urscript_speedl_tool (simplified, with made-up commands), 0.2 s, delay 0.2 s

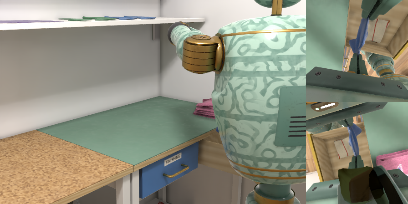R 387 392 1603, -23 95 -23, -76 -3 65, 3. L 319 391 1520, -13 98 -12, 76 2 -65, 3. Base. Camera 1312, 0 24 97, 100 0 0

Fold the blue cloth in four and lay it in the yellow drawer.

right: speedl(in_tool([-0.001, 0.004, 0.011, 0.00, 0.00, 0.00]), a=5)
right: rq_move(253)
left: speedl(in_tool([0.000, -0.002, 0.008, 0.01, -0.05, -0.01]), a=5)
left: rq_move(255)
set_base([0.000, 0.000, 0.00])
